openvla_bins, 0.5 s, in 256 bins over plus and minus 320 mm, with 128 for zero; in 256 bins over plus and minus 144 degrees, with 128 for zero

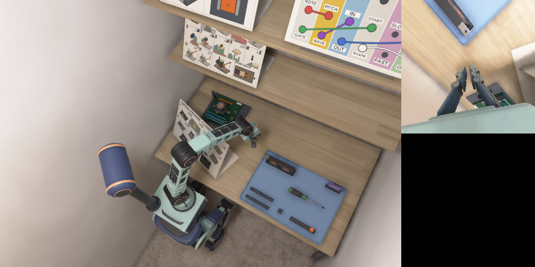R 316 25 1787, 41 22 89, -77 61 20, 11. Base. Camera 1800, -19 -41 -89

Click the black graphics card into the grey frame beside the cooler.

128 128 128 128 128 128 20 145 101 128
